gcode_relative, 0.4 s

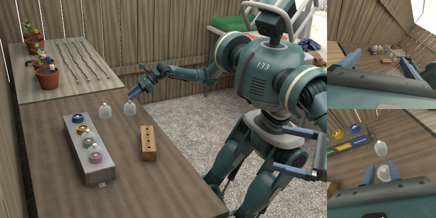R 455 -439 99, 80 -10 -59, -13 -99 -1, 36. L 368 434 359, 63 -78 -7, -72 -61 32, 110. Base. Camera 925 881 825, -39 -78 -50, -90 42 4

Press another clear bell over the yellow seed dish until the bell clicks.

T1 G91 G1 X-0.8 Y-1.5 Z-10.0 A-0.1 B0.2 C-0.1 S36.1
